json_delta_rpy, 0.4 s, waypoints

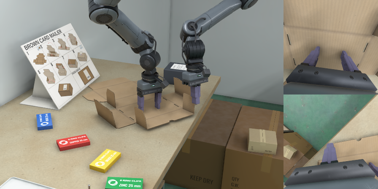R 199 -93 872, -15 0 -99, -1 100 0, 0. L 342 35 815, 0 0 -100, 5 100 0, 70. Base. Camera -870 853 1517, 77 -50 -40, -54 -84 1

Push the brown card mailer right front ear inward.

{"right": {"position": {"x": -23.1, "y": -3.5, "z": -5.6}, "rotation": {"roll": 0.1, "pitch": -0.3, "yaw": 0.8}}, "left": {"position": {"x": -5.2, "y": -2.8, "z": -3.1}, "rotation": {"roll": 0.0, "pitch": 0.0, "yaw": -1.1}, "grip": 0.75}, "base": {"forward": 0.0, "left": 0.1, "turn_left": 0.0}}
